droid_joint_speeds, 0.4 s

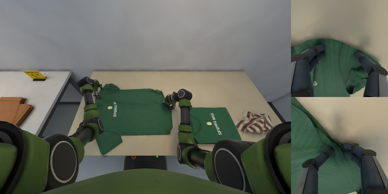R joints 6 3 103 38 -91 113, 504 -193 818, 0 1 -100, -39 -92 -1, 23, tips 0 -21 146, 12 19 147, -12 19 147. L joints 23 26 72 20 -63 149, 646 428 819, -1 0 -100, 100 -8 -1, 74, tips 0 46 145, 12 -45 147, -12 -45 146. Torso joints 614. Base. Head 0 57. Camera 102 1 1606, 54 0 -84, 0 -100 0

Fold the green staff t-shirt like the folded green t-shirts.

[0.08, 0.00, 0.00, 0.02, -0.05, -0.06, 0.94, 0.000, 0.005, 0.000, 0.000, -0.003, -0.001, 0.000, -0.003, 0.000, 0.00, 0.00, 0.00, 0.00, 0.00, 0.00, 0.42, 0.000, 0.000, 0.000, 0.000, 0.000, 0.000, 0.000, 0.003, 0.000, 0.000, 0.000, 0.000, 0.000, 0.00, 0.00]
